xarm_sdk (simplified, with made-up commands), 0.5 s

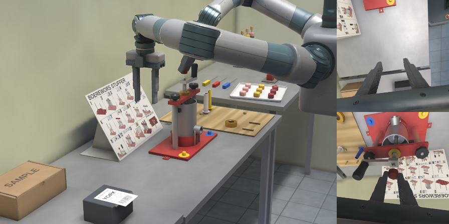R 627 -19 329, 48 -15 -87, 30 96 0, 26. L 599 370 313, 0 0 -100, -100 3 0, 57. Camera -261 1982 884, 41 -85 -32, -90 -43 0
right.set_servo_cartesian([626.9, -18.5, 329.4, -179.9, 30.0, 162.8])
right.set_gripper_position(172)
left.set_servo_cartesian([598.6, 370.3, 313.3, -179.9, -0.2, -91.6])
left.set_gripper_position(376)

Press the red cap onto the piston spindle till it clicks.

right.set_servo_cartesian([626.8, -19.1, 321.2, -180.1, 29.8, 163.0])
right.set_gripper_position(1)
left.set_servo_cartesian([598.3, 370.4, 313.4, -179.8, -0.2, -91.6])
